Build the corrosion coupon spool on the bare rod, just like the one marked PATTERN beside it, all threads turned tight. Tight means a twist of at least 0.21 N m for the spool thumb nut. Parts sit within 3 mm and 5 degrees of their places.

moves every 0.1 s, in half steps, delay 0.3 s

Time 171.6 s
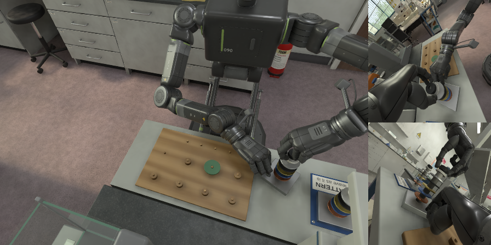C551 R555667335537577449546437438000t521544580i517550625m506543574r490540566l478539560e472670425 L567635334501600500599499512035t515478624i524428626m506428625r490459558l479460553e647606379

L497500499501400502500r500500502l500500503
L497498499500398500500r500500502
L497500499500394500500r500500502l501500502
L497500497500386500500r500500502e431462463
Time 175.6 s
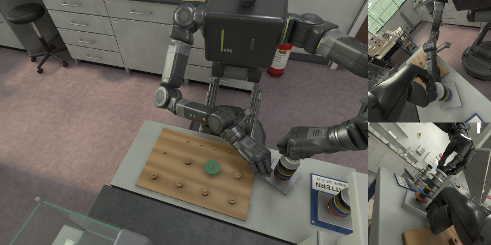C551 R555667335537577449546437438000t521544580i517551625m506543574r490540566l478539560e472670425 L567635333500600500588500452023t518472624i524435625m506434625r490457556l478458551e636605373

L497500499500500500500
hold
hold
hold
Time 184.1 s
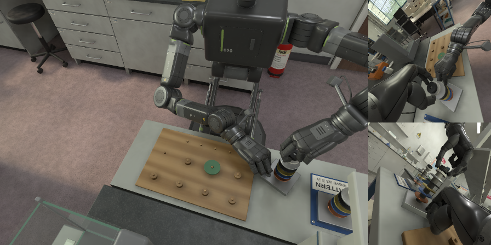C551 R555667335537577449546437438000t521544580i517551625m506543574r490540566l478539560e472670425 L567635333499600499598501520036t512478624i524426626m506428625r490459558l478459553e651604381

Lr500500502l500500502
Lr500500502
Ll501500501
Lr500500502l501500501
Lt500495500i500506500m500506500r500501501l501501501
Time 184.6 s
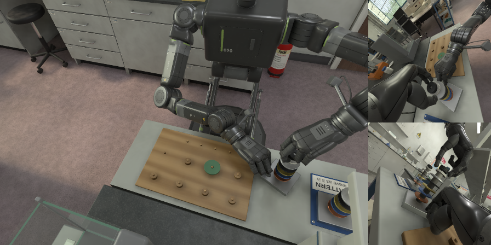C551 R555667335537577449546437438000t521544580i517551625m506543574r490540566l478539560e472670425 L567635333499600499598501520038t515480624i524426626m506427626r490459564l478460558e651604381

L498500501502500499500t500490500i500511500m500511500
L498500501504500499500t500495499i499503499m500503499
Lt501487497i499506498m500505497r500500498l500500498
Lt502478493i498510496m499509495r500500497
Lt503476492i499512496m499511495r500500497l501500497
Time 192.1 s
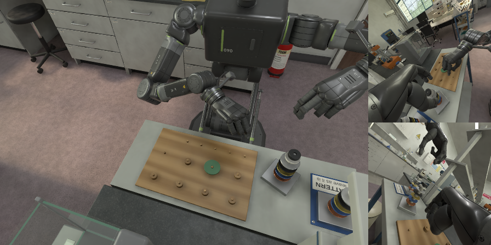C551 R539644356536579450547439436000t521544580i518548625m506543574r490540566l478539560e454664431 L573610351480598508589515544051t515486624i524420626m506420625r490460566l479461560e664600394

hold
hold
hold
hold
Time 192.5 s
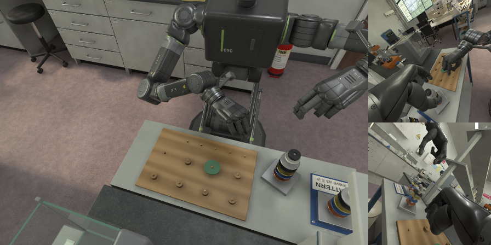C551 R539644356536579450547439436000t521544580i518548625m506543574r490540566l478539560e454664431 L573610351480598508589515544051t515486624i524420626m506420625r490460566l479461560e664600394

done
